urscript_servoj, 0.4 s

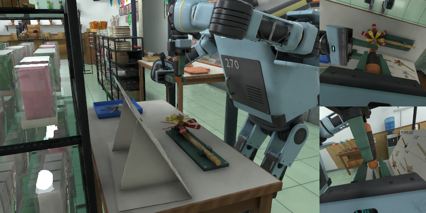R joints 61 47 -60 121 -47 27 -72, 383 -7 232, 2 100 0, 100 -2 1, 33. L joints 121 13 -85 107 102 -94 -87, 379 -7 267, 2 0 -100, 2 100 1, 29. Torso joints 461. Base. Camera 800 932 432, -32 -90 -29, -94 34 -2
servoj([1.0632, 0.8193, -1.0500, 2.1149, -0.8268, 0.4635, -1.2646]) # right
rq_move(178) # right
servoj([2.1140, 0.2318, -1.4875, 1.8590, 1.7770, -1.6440, -1.5214]) # left
rq_move(188) # left
set_torso([0.461])
set_base([0.000, 0.000, 0.0000])

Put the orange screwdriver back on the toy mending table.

rq_move(254) # right
servoj([2.1132, 0.2318, -1.4868, 1.8589, 1.7784, -1.6443, -1.5213]) # left
rq_move(144) # left
set_base([0.000, 0.000, -0.0001])
